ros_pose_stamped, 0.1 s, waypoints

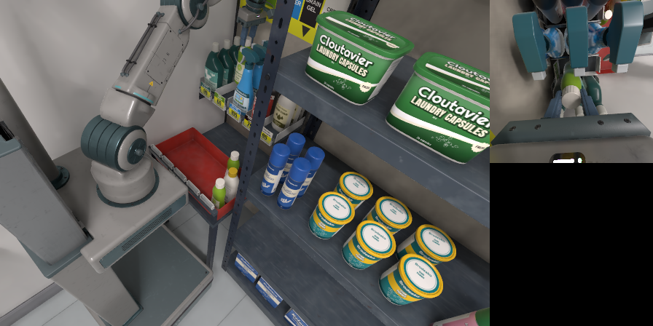R 713 129 556, 0 10 -99, -100 9 0, 34. Base. Camera -126 -469 1000, 58 34 -75, 63 -77 14
pose: {position: {x: 0.7130, y: 0.1290, z: 0.5564}, orientation: {x: -0.674, y: 0.737, z: 0.036, w: 0.036}}
gripper: {position: 0.0338}
base: {forward: 0.0000, left: 0.0000, turn_left: 0.000}

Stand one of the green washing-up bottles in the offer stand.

pose: {position: {x: 0.7281, y: 0.1282, z: 0.5513}, orientation: {x: -0.674, y: 0.737, z: 0.034, w: 0.039}}
gripper: {position: 0.0000}
base: {forward: -0.0002, left: 0.0000, turn_left: 0.000}
